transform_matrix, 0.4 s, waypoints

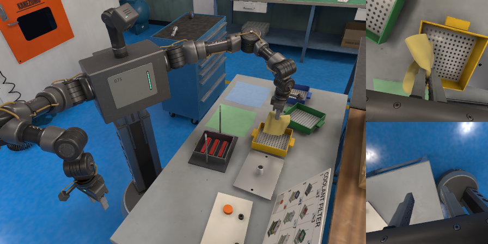R 500 -330 243, 0 1 -100, -89 -45 0, 51. L 452 625 143, 0 0 -100, 52 -85 0, 7. Base. Camera 1153 -276 1041, -69 34 -64, 51 86 -9
right matrix: 0.449 -0.893 0.002 0.500 -0.893 -0.449 0.006 -0.330 -0.004 -0.005 -1.000 0.243; gripper: 0.051
left matrix: 0.855 0.519 -0.005 0.452 0.519 -0.855 -0.002 0.625 -0.005 -0.001 -1.000 0.143; gripper: 0.007
base: 0.000 0.000 0.000

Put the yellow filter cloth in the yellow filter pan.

right matrix: 0.449 -0.894 0.001 0.500 -0.894 -0.449 0.004 -0.330 -0.003 -0.003 -1.000 0.243
left matrix: 0.852 0.508 -0.125 0.485 0.523 -0.827 0.207 0.571 0.002 -0.241 -0.970 0.075
